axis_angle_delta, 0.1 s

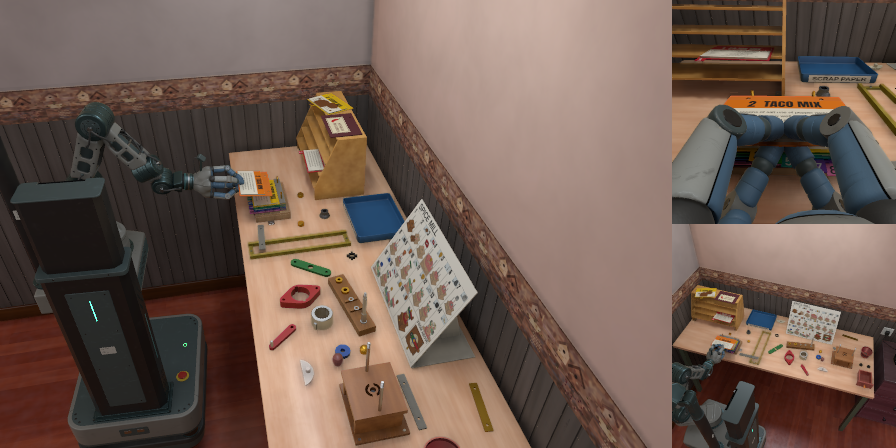R 218 -447 114, 7 -98 -17, -72 7 -69, 6, tips 0 -13 156, 12 0 156, 0 13 156, -12 0 157. Base. Camera -1438 -520 1184, 78 -13 -61, -16 -99 1

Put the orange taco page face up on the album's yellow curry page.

position: 0.3 -2.2 -0.4; rotation: -0.68 -0.48 0.55 0.9; gripper: 0.0; thumb: 0.0 2.4 -1.6; index: -3.9 -0.2 -3.1; middle: 0.0 -3.7 -3.1; ring: 4.0 -0.2 -3.3
base: 0.0 0.0 0.0
